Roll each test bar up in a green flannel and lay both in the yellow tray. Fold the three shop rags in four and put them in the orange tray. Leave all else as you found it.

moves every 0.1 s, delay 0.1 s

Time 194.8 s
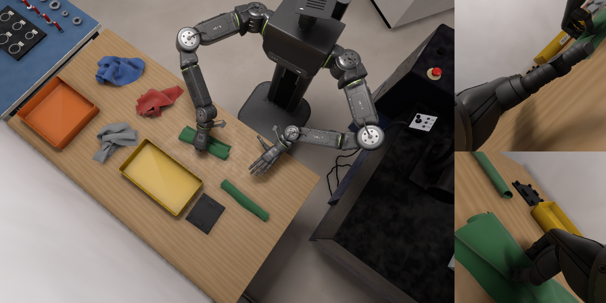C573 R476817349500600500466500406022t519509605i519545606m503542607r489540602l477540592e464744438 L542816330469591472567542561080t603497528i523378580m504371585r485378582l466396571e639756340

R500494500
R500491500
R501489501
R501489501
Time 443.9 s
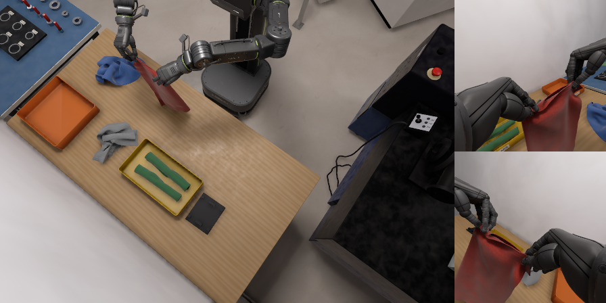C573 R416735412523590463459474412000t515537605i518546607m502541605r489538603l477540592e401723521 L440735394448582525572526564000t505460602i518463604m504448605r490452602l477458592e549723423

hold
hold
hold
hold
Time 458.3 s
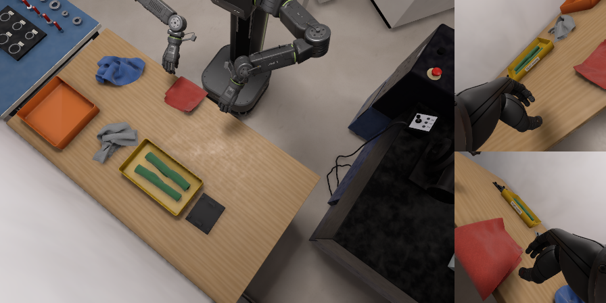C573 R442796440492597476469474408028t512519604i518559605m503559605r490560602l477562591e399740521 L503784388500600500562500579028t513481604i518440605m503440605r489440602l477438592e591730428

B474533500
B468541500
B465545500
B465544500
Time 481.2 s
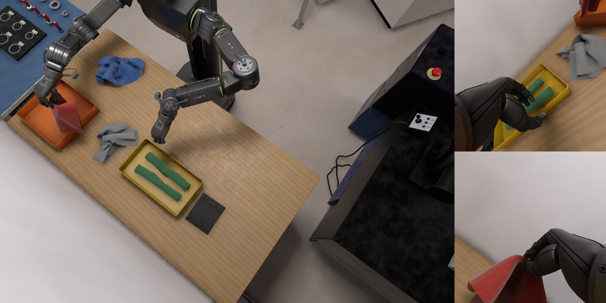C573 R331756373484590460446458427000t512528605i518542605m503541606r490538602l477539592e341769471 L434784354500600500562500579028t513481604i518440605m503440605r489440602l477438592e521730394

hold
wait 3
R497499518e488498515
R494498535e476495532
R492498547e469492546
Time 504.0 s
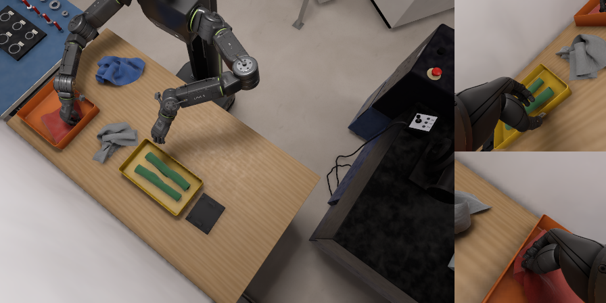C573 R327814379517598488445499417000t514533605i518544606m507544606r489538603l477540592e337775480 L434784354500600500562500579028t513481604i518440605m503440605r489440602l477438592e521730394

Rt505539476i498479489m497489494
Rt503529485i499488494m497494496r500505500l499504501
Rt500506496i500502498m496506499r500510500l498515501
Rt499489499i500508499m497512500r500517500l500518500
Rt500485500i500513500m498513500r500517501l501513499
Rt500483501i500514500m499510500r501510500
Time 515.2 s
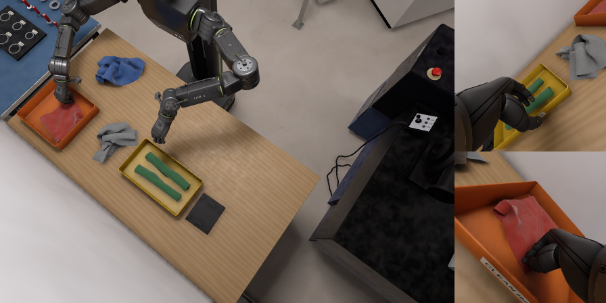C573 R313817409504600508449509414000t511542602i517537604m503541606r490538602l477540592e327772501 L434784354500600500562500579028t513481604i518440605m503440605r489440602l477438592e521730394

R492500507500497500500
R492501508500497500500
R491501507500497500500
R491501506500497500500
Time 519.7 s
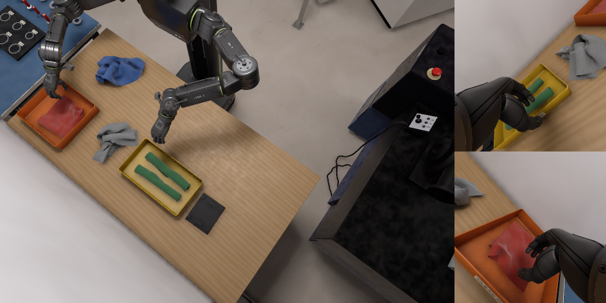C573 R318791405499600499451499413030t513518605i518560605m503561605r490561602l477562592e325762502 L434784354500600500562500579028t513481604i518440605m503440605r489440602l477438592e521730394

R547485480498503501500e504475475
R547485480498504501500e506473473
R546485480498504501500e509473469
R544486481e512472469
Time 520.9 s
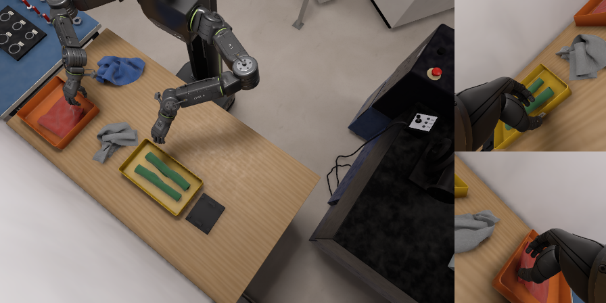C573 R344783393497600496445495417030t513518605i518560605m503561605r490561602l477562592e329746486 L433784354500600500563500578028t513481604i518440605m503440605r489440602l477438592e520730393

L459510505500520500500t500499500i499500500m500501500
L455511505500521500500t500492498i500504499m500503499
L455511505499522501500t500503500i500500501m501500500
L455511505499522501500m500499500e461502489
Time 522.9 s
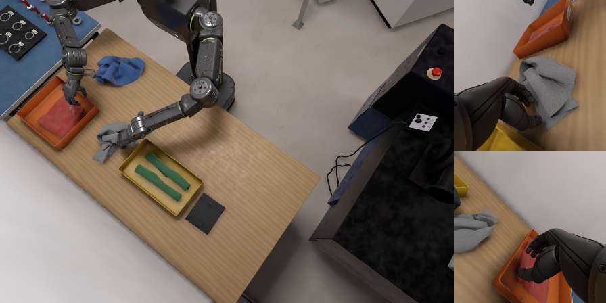C573 R344783393497600496445495417030t513518605i518560605m503561605r490561602l477562592e329746486 L390811355496600499599504515026t513480605i518442605m503441605r489441602l477439592e482748383

hold
L501507501
L500515501
L500516501
L500512502
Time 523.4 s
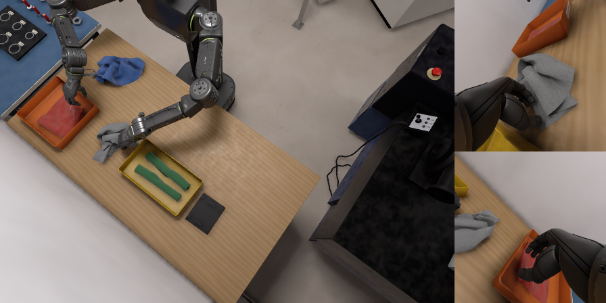C573 R344783393497600496445495417030t513518605i518560605m503561605r490561602l477562592e329746486 L390815355496600499599504515026t513480605i518442605m503441605r489441602l477439592e481750383

L501507502
L501505501
L501505501
L501505501
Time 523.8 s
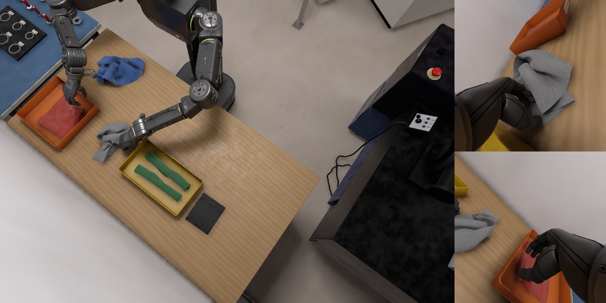C573 R344783393497600496445495417030t513518605i518560605m503561605r490561602l477562592e329746486 L390817355496600499599504515026t513480605i518442605m503441605r489441602l477439592e481751383

hold
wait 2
Lt500498500i500502500m500502500r500502500l500503500
Lt500495500i500504500m500504500r500505500l500505500
Ll500505500
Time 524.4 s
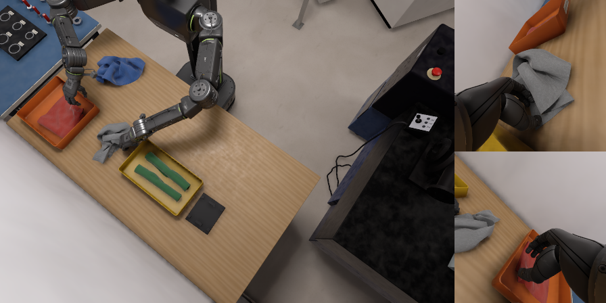C573 R344783394497600496445495417030t513518605i518560605m503561605r490561602l477562592e329746486 L391818355496600499599504515025t513479604i518442605m503442605r489441602l477440592e481752383

Li500504500m500504500r500505500l500505500
Lt500496500i500504500m500504500r500505500l500505500
Lt500496500i500504500m500504500r500505500l500505500
Lt500496500i500504500m500504500r500505500l500505500
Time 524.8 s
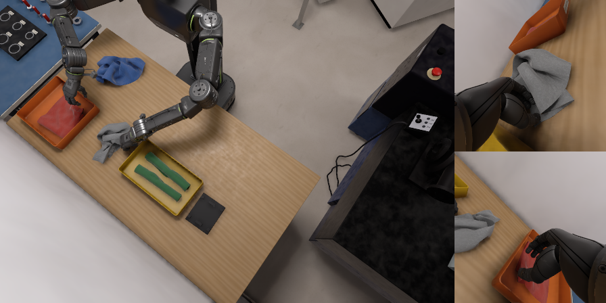C573 R344783394497600496445495417030t513518605i518560605m503561605r490561602l477562592e329746486 L391818355496600499599504515014t512474604i518447605m503447605r489448602l477447592e481752383

Lt500496500i500504500m500504500r500505500l500505500
Lt500496500i500504500m500504500r500505500l500505500
Lt500496500i500505500m500504500r500505500l500505500
Lt501495500i500505500m500504500r500505500l500505500
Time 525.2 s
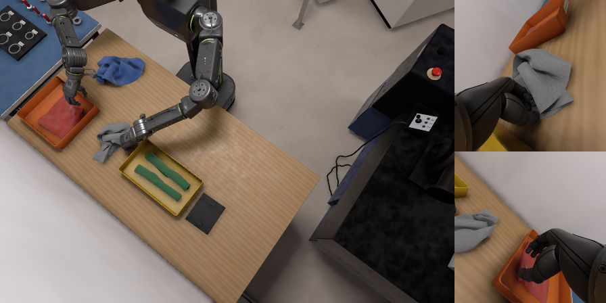C573 R344783394497600496445495417030t513518605i518560605m503561605r490561602l477562592e329746486 L391818355496600499599504515006t512470604i518452605m503452605r489454602l477453592e481752383

Lt501495500i500505500m500504500r500505500l500505500
Lt501495500i500506499m500504500r500505500l500505500
Lt500495500i500506499m500505500
Lt500495500i500505499m500505500
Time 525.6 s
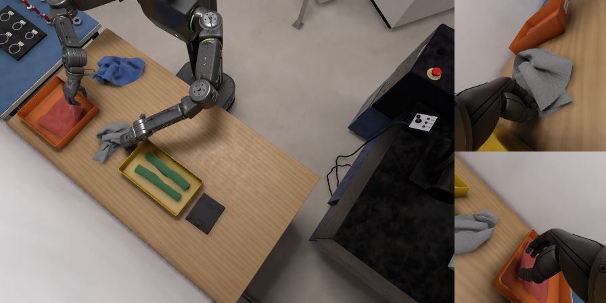C573 R344783394497600496445495417030t513518605i518560605m503561605r490561602l477562592e329746486 L391818355496600499599504515000t512466605i518457605m503457605r489460602l476459592e481752383

Lt500494500m500505500
Lt501489497i499506498m500502499
Lt503473488i498514494m501506496
Lt506460477i496522488m501511493
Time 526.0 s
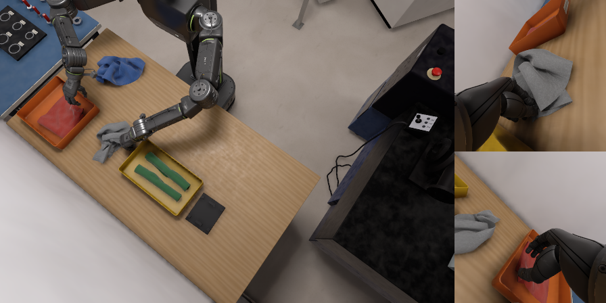C573 R344783394497600496445495417030t513518605i518560605m503561605r490561602l477562592e329746486 L391818355496600499599504515000t512464605i518458605m503460606r489461602l477460592e481752383

Lt508459475i497523487m501513493
hold
Lt507464476
hold
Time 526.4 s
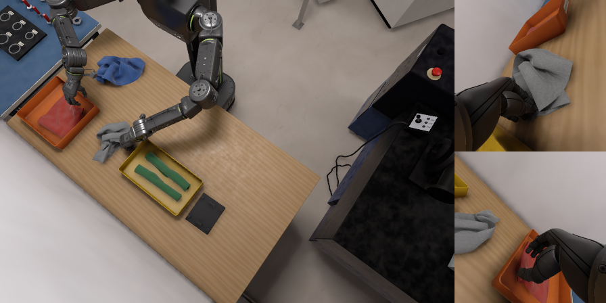C573 R344783394497600496445495417030t513518605i518560605m503561605r490561602l477562592e329746486 L390818355496600499599504515000t512457603i518460605m503461605r489461602l477460592e481752383

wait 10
Lt507465477
hold
hold
L501494501
L501487501
L501480500
L500477501
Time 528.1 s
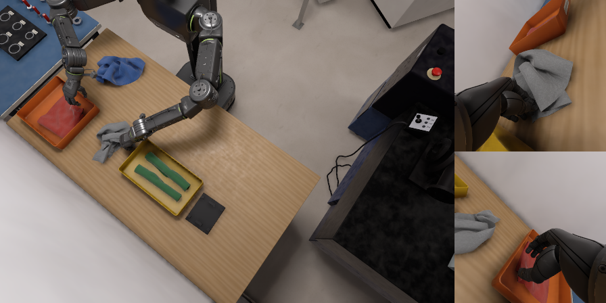C573 R344783393497600496445495417030t513518605i518560605m503561605r490561602l477562592e329746486 L390817355496600499599504515000t512457603i518460605m503461605r489462602l477460592e481751383

L499473504500501502500e502488500
L497469507500503504500e505488500
L496467508500504505500t500506501i500498501m500497500r500496500l500496500e505489500
L495465509500504505500t500506500
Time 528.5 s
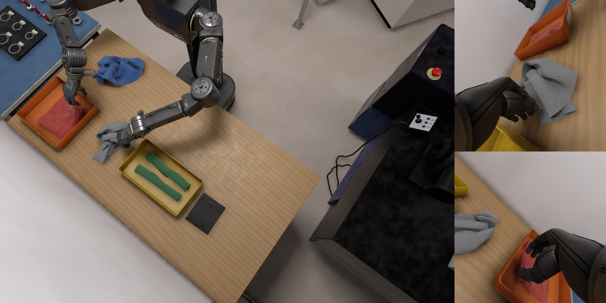C573 R344783393497600496445495417030t513518605i518560605m503561605r490561602l477562592e329746486 L390806356493600499599507513000t512457604i518460605m503461605r489461602l477460592e484746383

L495465508499504505500t500505500i501498501
L495467508499504505500t500504500m499498501
L497477506500502504500t500501500i501501500m499499501
L499488504t500499499i500502499m499500500
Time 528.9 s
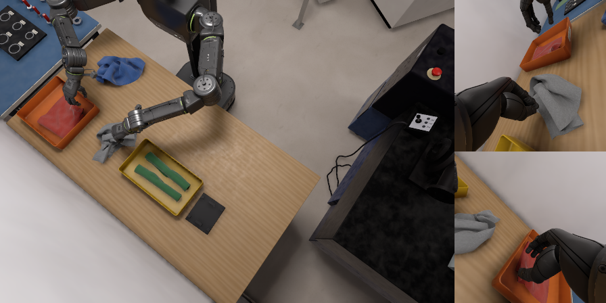C573 R344783393497600496445495417030t513518605i518560605m503561605r490561602l477562592e329746486 L387795359487599498599513509000t512461603i519457606m503459605r489458602l477456592e486742383

Lt500501499i500501499m500499500
hold
Lt500500499
Lt500498499i500499500m500499500
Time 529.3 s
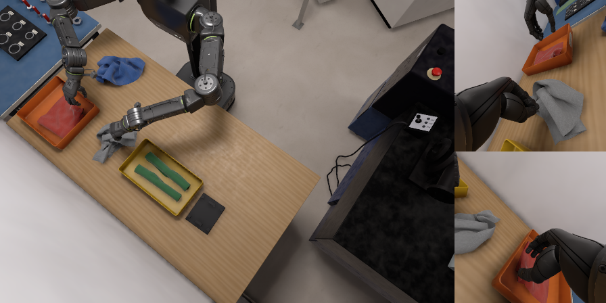C573 R344783393497600496445495417030t513518605i518560605m503561605r490561602l477562592e329746486 L387793359486599499599514509000t511462602i519460605m503459605r489458602l477456592e486742383

L500503500500501499500t500501500i501497501m499497501r500498500l500498500
L499510498500503496500t499511501i502489503m498488502r500492501l499492501
L499516497500505494500t499522501i502478503m498483502r500483501l499481501
L499518496500506493500t500524501i501476502m500481501r500481500l500481500
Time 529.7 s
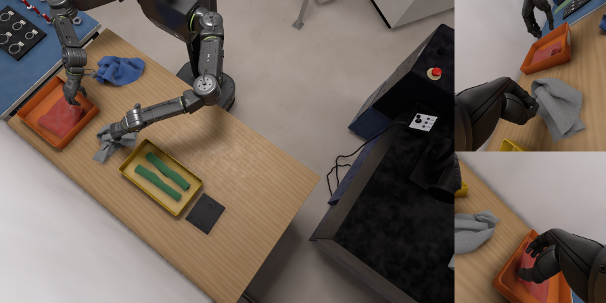C573 R344783393497600496445495417030t513518605i518560605m503561605r490561602l477562592e329746486 L387796358490599500599510506009t510471603i521450608m501449606r489450603l476448593e484744383

L499519496500506493500i499485499m501487499
L499519496500506493500t501508500i499491498m501492499l501493499
L499518497499505494500i498496497m501496499r500497500
L500517499t501500501e488506501
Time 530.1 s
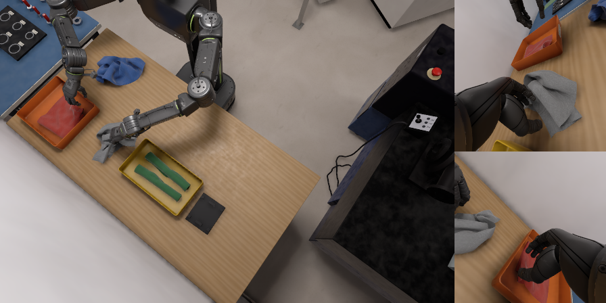C573 R344783393497600496445495417030t513518605i518560605m503561605r490561602l477562592e329746486 L387803357498600500600502498039t511487603i520435607m502435606r489436602l477434592e478748384

L501516500i499499499m501500500
L501516500500500499500t501499501
L501516501i499501500
L500516501i499501500
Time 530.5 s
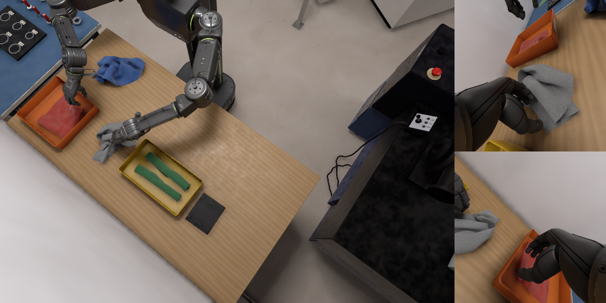C573 R344783393497600496445495417030t513518605i518560605m503561605r490561602l477562592e329746486 L387809356500600500600500497039t512487604i518435606m503435606r489435603l477433592e476750384

L501513501
L501507501
Lt501500500
hold
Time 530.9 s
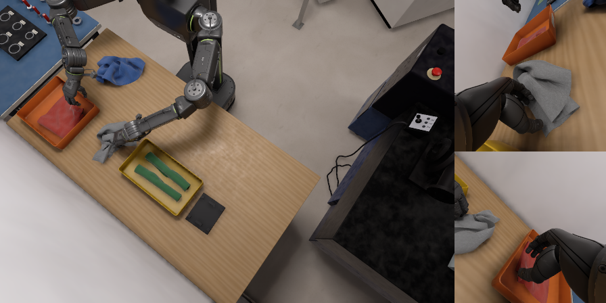C573 R344783393497600496445495417030t513518605i518560605m503561605r490561602l477562592e329746486 L387812356500600500600500497038t512486604i518435606m503435606r489435603l477433592e476752384

hold
L502502500500498501500
L503505500500496502500
L503507500500494502500
L503508500500494502500
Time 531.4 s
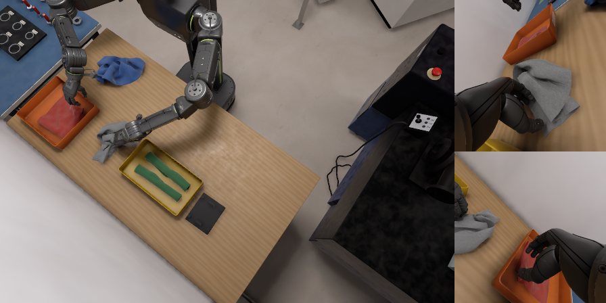C573 R344783393497600496445495417030t513518605i518560605m503561605r490561602l477562592e329746486 L387814356499600500600501500038t513486604i518435606m503435606r489435603l477433592e477753384

L502507500
L502506500
L501505501
L501505501
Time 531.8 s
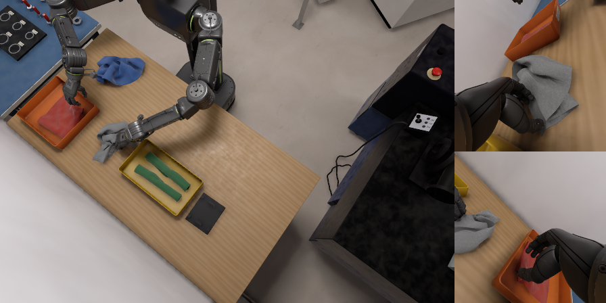C573 R344783393497600496445495417030t513518605i518560605m503561605r490561602l477562592e329746486 L388816356498600500600502505038t513486604i518435606m503435606r489435603l477433592e478754384

L501506501
L501505501
L501504501
L501503501
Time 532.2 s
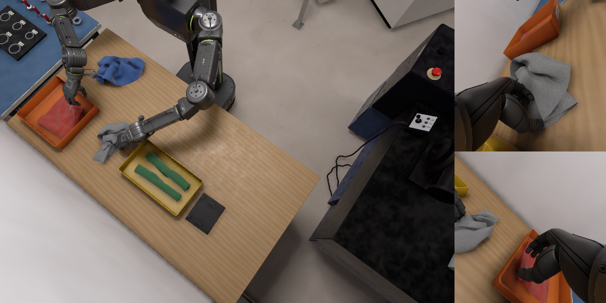C573 R344783394497600496445495417030t513518605i518560605m503561605r490561602l477562592e329746486 L388818356497600500600503505038t513486604i518435606m503435606r489435603l477433592e478754384

hold
hold
Lt500495500i500506500m500505500r500506500l500504500
hold
Li500506500m500506500r500506500l500504500
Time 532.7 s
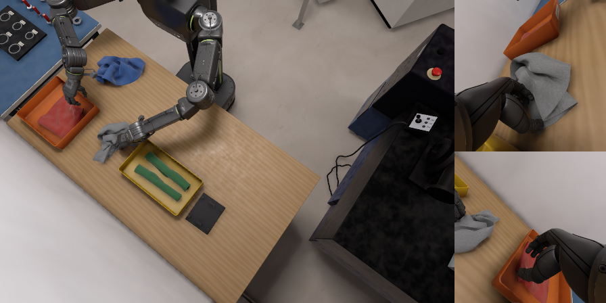C573 R344783394497600496445495417030t513518605i518560605m503561605r490561602l477562592e329746486 L388818356497600500600503505035t513485604i518437606m503437605r489438603l477435592e478755384

Lt500496500i500507500m500505500r500506500l500504500
Lt500496500i500507500m500505500r500506500l500505500
Lt500496500i500507500m500505500r500506500
Lt500496500i500508499m500505500r500506499l500505500
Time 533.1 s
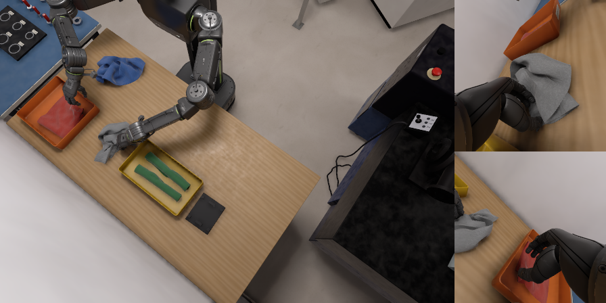C573 R344783394497600496445495417030t513518605i518560605m503561605r490561602l477562592e329746486 L388818356497600500600503505025t513481604i518443606m503444605r489446603l477441592e478755384

Lt500495500i500508499m500505500r500506499l500505500
Lt500495500i500507499m500505500r500506500l500506500
Lt500495500i500506500m500505500r500505500l500506500
Lt500495500i500505500m500505500r500505500l500506500
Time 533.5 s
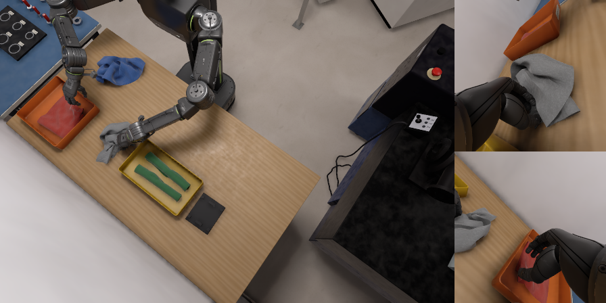C573 R344783394497600496445495417030t513518605i518560605m503561605r490561602l477562592e329746486 L388818356497600500600503505014t513477605i518450605m503450605r489452602l477446592e478755384

Lt500495500i500505500m500505500r500506500l500506500
Lt500495500i500506499m500505500r500505500l500506500
Lt500494500i500506499m500505500r501505500l500506500
Lt500493500i500506499m500505500l500506500
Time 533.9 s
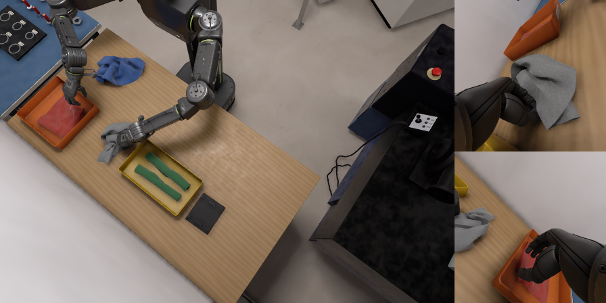C573 R344783394497600496445495417030t513518605i518560605m503561605r490561602l477562592e329746486 L388818356497600500600503505004t512472605i518455606m503456605r489459602l477453592e477755384

Lt500492499m500505500l500505500
Lt500494498i499503499m500501499
Lt501488497i499506498m501503499
Lt501485495i499507497m501504498
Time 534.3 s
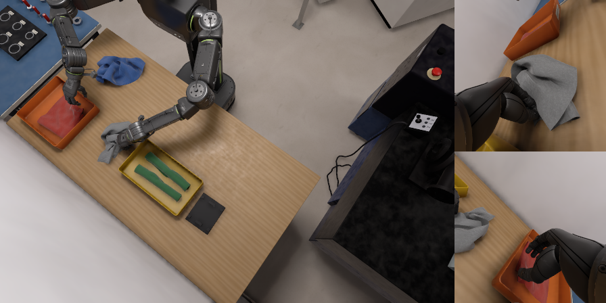C573 R344783394497600496445495417030t513518605i518560605m503561605r490561602l477562592e329746486 L388818356497600500600503505000t512471606i518458606m503459606r490462602l477460592e477755384

Li499507497
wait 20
L501496501
L501489501t502477491i499513495m500507497
L500482501t505465482i498519490m501511494e502488500
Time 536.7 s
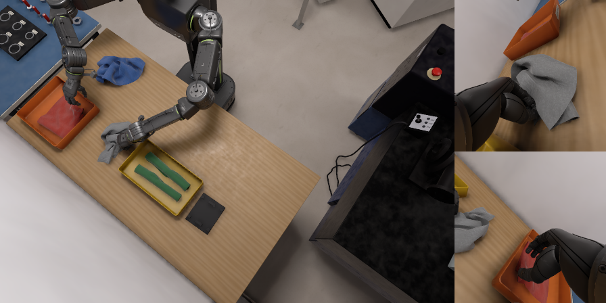C573 R344783393497600496445495417030t513518605i518560605m503561605r490561602l477562592e329746486 L388817356498600500600502505000t512470605i518457606m504458606r490462602l477460592e478754384

L500477502t506459476i496522488m501513493
L500472504499500502500t507461476
L500469506499500503500i496522488
L500468506500500504500m501514492
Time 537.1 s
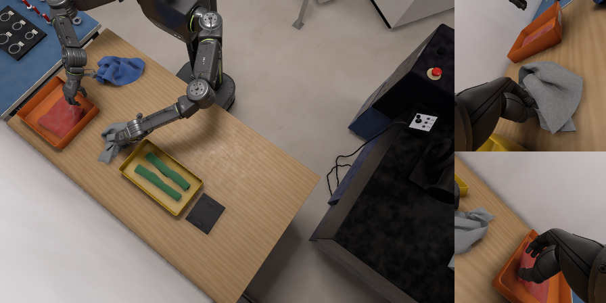C573 R344783394497600496445495417030t513518605i518560605m503561605r490561602l477562592e329746486 L388809356496600500600504505000t511466605i519459605m504458606r490462602l477460592e480749383

L499467507500500505500t507462476
L499467507500500505500
L498466507500500505500e505486500
L499466507500500505500
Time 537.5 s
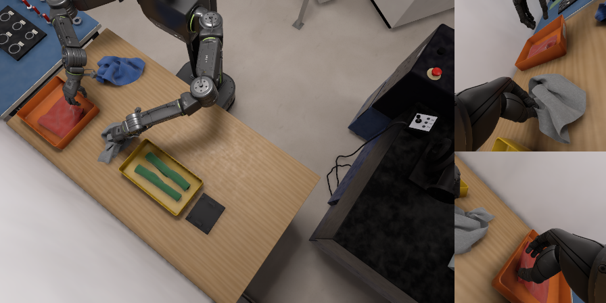C573 R344783393497600496445495417030t513518605i518560605m503561605r490561602l477562592e329746486 L387798358491600499599509505000t511467605i518459605m504458606r490462602l477460592e483744383

L499468507500500505500
L499478505
L500489503
hold
